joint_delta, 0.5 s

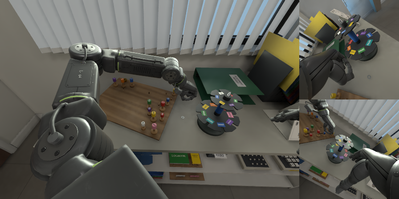R joints -52 144 54 105 120 -35 13, 508 -53 247, -13 12 -98, 71 70 0, 81, tips 13 -10 103, 18 89 104, 3 90 105, -11 90 102, -24 88 86. L joints 100 70 -109 112 79 -43 17, 519 263 131, 2 -1 -100, -87 49 -3, 0, tips 15 -34 90, 16 -43 91, 6 -36 62, -8 -34 55, -18 -32 50. Torso joints 642. Base. Head 49 45. Camera 107 63 555, 46 54 -71, 76 -65 0

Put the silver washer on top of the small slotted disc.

Rt500500500 L378473477471346625589515t499513501i498484500m500499500r500500501l500500501 B500500500 E499500
